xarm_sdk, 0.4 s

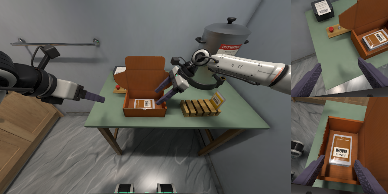R 520 -68 106, 1 58 -82, 100 -1 0, 81. L 441 236 182, 54 -15 -83, -26 -96 0, 100. Base. Head 0 46. Camera 151 0 483, 70 0 -72, 0 -100 0
right.set_servo_cartesian([520.3, -67.7, 106.1, -179.9, -35.4, 89.3])
right.set_gripper_position(540)
left.set_servo_cartesian([441.0, 235.9, 182.3, -179.9, -34.1, -15.3])
left.set_gripper_position(664)
base.move(0.0, 0.0, 0.0)
head.move(0.0, 45.9)

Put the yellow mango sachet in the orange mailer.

right.set_servo_cartesian([501.3, -159.4, 136.0, -179.8, -14.8, 90.0])
right.set_gripper_position(654)
left.set_servo_cartesian([440.8, 235.9, 182.4, -179.9, -34.1, -15.3])
base.move(-0.1, 0.0, 0.0)
